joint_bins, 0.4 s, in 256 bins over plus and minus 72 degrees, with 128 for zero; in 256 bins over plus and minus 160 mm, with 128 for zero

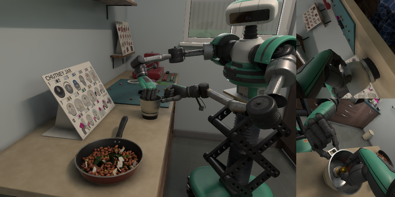R joints 88 24 -83 61 117 -80 -79, 552 -49 886, -1 -1 -100, -38 93 -1, 4, tips 15 32 124, 16 59 125, 7 44 68, -9 40 60, -21 40 54. L joints 57 37 -84 123 -18 -50 -4, 484 -51 893, 95 3 -31, -3 100 1, 12, tips 15 -28 124, 15 -65 125, 6 -45 62, -10 -43 56, -22 -42 51. Torso joints 226. Base. Camera 799 934 1244, -22 -92 -32, -97 22 3

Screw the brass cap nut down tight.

130 145 122 157 114 160 181 0 128 128 128 128 128 128 128 128 127 128 129 127 127 128 126 128 128 128 128 128 128 128 0 128 128 128 128 128 128 128 128 128 128 128 128 128 128 128 128 128 128 128
